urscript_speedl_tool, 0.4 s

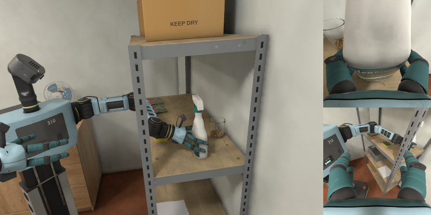R -352 298 508, 38 26 89, 92 -3 -39, 112, tips 19 -66 131, 19 66 131, -19 66 131, -19 -66 131. L 145 478 792, 93 36 2, 3 0 -100, 101, tips 18 58 130, 19 -59 131, -19 -59 131, -19 59 131. Camera 548, -2 37 93, 100 7 0

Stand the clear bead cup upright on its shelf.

speedl(in_tool([0.000, 0.000, -0.001, 0.00, 0.00, 0.00]), a=5) # right
rq_move(0) # right
set_thumb([0.000, 0.000, 0.000]) # right
set_index([0.000, 0.000, 0.000]) # right
set_middle([0.000, 0.000, 0.000]) # right
set_ring([0.000, 0.000, 0.000]) # right
speedl(in_tool([0.000, 0.001, 0.000, 0.00, 0.00, 0.00]), a=5) # left
rq_move(0) # left
set_thumb([0.000, 0.044, -0.009]) # left
set_index([0.000, -0.048, -0.014]) # left
set_middle([0.000, -0.044, -0.013]) # left
set_ring([0.000, 0.040, -0.011]) # left
